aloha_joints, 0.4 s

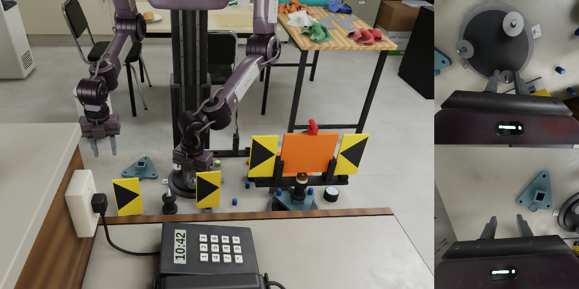R joints -25 -5 9 107 4 -82 -19, 311 -269 112, 0 0 -100, -10 100 0, 44. L joints 13 3 -42 65 -34 -69 45, 390 2 44, 0 0 -100, 48 88 0, 31. Torso joints 931. Base. Camera 1193 -2 764, -81 7 -58, 7 100 3
[0.235, 0.057, -0.739, 1.130, -0.591, -1.212, 0.778, 0.29, -0.433, -0.086, 0.158, 1.871, 0.062, -1.431, -0.338, 0.40, 0.931, 0.000, 0.000, 0.000]

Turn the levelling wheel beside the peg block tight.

[0.413, 0.110, -0.967, 1.053, -0.871, -1.044, 0.363, 0.00, -0.434, -0.086, 0.159, 1.872, 0.062, -1.431, -0.338, 0.40, 0.931, 0.000, 0.000, 0.000]
